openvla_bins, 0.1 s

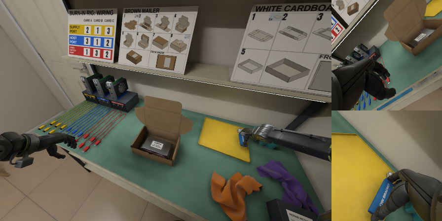R 483 178 694, 0 76 65, 35 -61 71, 81, tips 13 -11 103, 18 88 105, 4 87 105, -11 84 103, -23 82 88. L -388 161 439, 0 76 65, -29 62 -73, 31, tips 12 -18 104, 18 -61 105, 4 -61 106, -11 -61 102, -23 -62 91. Base. Head -8 40. Camera 629, 0 -76 -65

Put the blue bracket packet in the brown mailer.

128 128 128 128 128 128 225 128 128 128 128 128 128 128 128 128 128 128 128 128 128 128 128 128 128 128 128 128 97 128 128 128 128 128 128 128 128 128 128 128 128 128 128 128 128 128 128 128 128
